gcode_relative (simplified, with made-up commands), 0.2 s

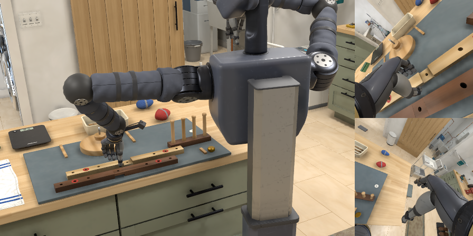R 466 -45 1353, 0 0 -100, 100 0 0, 96, tips 15 -12 123, 21 106 124, 4 106 125, -13 107 122, -28 104 102. L 332 461 940, 0 0 -100, -98 -19 0, 46, tips 15 -16 124, 21 -77 125, 4 -77 125, -12 -78 122, -27 -80 110. Base. Camera -1292 456 1771, 91 -13 -38, -16 -99 -5

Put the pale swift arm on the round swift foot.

T2 G91 G1 X0.3 Y0.1 Z-5.8 A0.0 B0.0 C0.0 S41.9
T2 M100 (thumb) -0.1 -4.2 0.0
T2 M100 (index) 0.1 3.8 0.0
T2 M100 (middle) 0.0 4.1 0.0
T2 M100 (ring) 0.0 3.3 0.0
T2 M100 (little) -0.1 2.9 0.0
